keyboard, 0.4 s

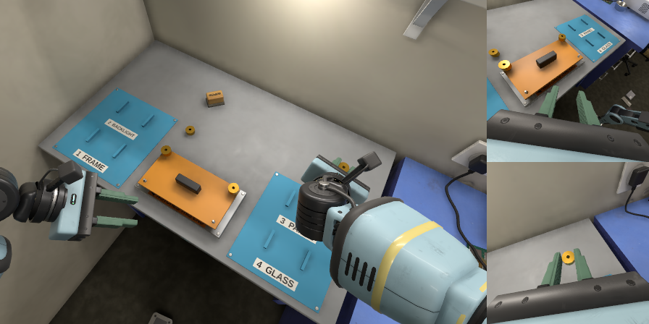R 239 514 256, 51 58 64, 78 0 -62, 24. L -197 520 155, 71 70 10, 13 0 -99, 36. Base. Camera 624, 4 89 46, 100 -4 0

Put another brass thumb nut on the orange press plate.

R> x11 B 2 1 -0.1
